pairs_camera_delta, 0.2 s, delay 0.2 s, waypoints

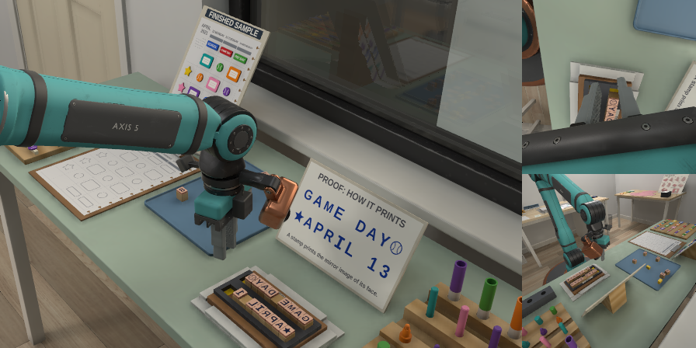R -61 122 1149, -1 85 52, 44 -46 77, 25. Camera 1536, 2 -85 -53

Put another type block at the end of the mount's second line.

position x=-17 y=-68 z=+106 rotation rx=+0.8 ry=-26.8 rz=-16.1
